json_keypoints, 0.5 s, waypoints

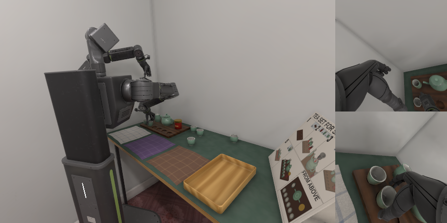R 563 -1 50, 0 0 -100, 100 -7 0, 65, tips 12 0 104, 20 78 106, 5 78 106, -8 34 55, -18 32 50. L 568 -16 439, 0 0 -100, -100 0 0, 81, tips 13 10 103, 18 -89 104, 3 -90 105, -11 -90 102, -24 -88 86. Base. Camera -581 -550 483, 91 31 -27, 30 -95 -6
{"right": {"points": [562.1, -0.6, 169.9, 520.1, 2.1, 49.8, 605.0, -4.2, 50.1], "thumb": [12.2, 0.3, 104.2], "index": [20.1, 78.2, 105.5], "middle": [5.4, 78.0, 105.6], "ring": [-7.9, 33.9, 55.4], "little": [-18.2, 32.3, 49.9]}, "left": {"points": [568.5, -16.6, 559.4, 518.0, -16.4, 439.5, 618.6, -16.5, 439.2], "thumb": [12.7, 10.3, 103.3], "index": [17.7, -89.1, 104.2], "middle": [3.4, -89.5, 105.2], "ring": [-10.5, -90.1, 102.1], "little": [-23.7, -87.9, 85.7]}, "base": [0.0, 0.0, 0.000]}

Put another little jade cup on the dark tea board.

{"right": {"points": [533.4, -52.8, 208.0, 491.8, -49.8, 87.9, 575.8, -56.7, 88.2], "thumb": [12.3, -0.4, 104.2], "index": [20.0, 78.0, 105.4], "middle": [5.3, 77.6, 105.6], "ring": [-7.9, 33.9, 55.8], "little": [-17.9, 32.4, 49.2]}, "left": {"points": [568.3, -16.3, 559.4, 517.8, -16.2, 439.5, 618.4, -16.2, 439.3]}, "base": [1.1, -0.2, 0.000]}
